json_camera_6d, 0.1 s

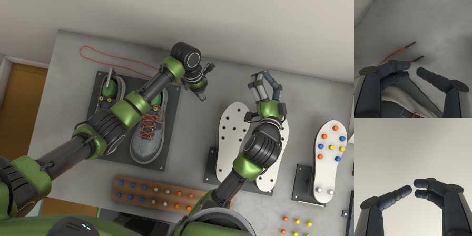R 248 -130 1130, -12 -97 19, -75 -4 -66, 3, tips 0 -11 130, 12 10 131, -12 10 131. L 54 -112 1451, -7 11 99, 60 80 -5, 11, tips 0 15 129, 12 -13 131, -12 -14 131. Base. Camera 1452, -1 -13 -99
{"right": {"position": [0.248, -0.130, 1.130], "rotation": [-0.648, 0.223, 0.728, -0.752, -0.038, -0.658], "gripper": 0.003, "thumb": [0.000, -0.011, 0.130], "index": [0.012, 0.010, 0.131], "middle": [-0.012, 0.010, 0.131]}, "left": {"position": [0.054, -0.112, 1.451], "rotation": [0.799, -0.590, 0.118, 0.598, 0.801, -0.045], "gripper": 0.011, "thumb": [0.000, 0.015, 0.129], "index": [0.012, -0.013, 0.131], "middle": [-0.012, -0.014, 0.131]}, "base": [0.000, 0.000, 0.000]}

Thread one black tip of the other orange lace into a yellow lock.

{"right": {"position": [0.248, -0.130, 1.130], "rotation": [-0.648, 0.223, 0.728, -0.752, -0.038, -0.658], "gripper": 0.003, "thumb": [0.000, -0.011, 0.130], "index": [0.012, 0.009, 0.131], "middle": [-0.012, 0.010, 0.131]}, "left": {"position": [0.053, -0.109, 1.471], "rotation": [0.791, -0.601, 0.115, 0.609, 0.792, -0.048], "gripper": 0.011, "thumb": [0.000, 0.015, 0.129], "index": [0.012, -0.013, 0.130], "middle": [-0.012, -0.014, 0.131]}, "base": [0.000, 0.000, 0.000]}
